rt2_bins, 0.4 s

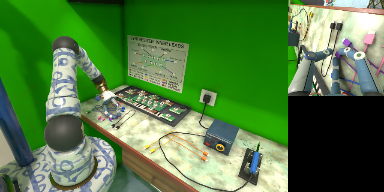R 382 199 898, 0 -75 -66, 0 66 -75, 19, tips 0 -18 147, 15 8 146, -16 8 146. Base. Camera -34 -445 1427, 61 63 -47, 73 -68 3

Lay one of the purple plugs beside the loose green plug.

0 128 129 126 128 129 149 237 128 132 128 124 126 128 132 125 128 128 128 128
